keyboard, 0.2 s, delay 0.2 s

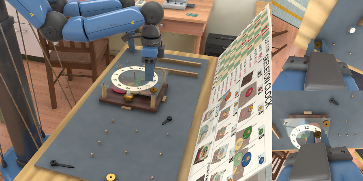R 47 548 906, -1 100 -1, -15 -1 -99, 24. L -23 662 1364, 9 100 0, 3 0 -100, 24. Base. Camera 685, 0 56 83, 100 0 0

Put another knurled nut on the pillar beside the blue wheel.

R> d22 f2 w38 q3 x24 L> x24
